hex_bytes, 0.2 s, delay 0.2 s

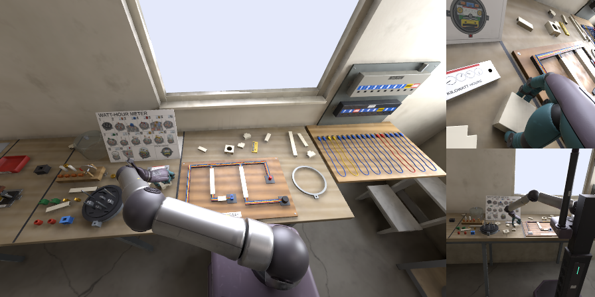R -319 799 423, 0 100 0, 80 0 60, 54, tips 15 12 124, 24 81 126, 6 81 125, -10 41 66, -22 40 60. Base. Head -4 51. Camera 1673, 0 77 63, 100 0 0

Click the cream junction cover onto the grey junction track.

7D48057258017FB6B99E980780F8007FC7DD7FC8007EF8008018007E08028007F0800800800800800
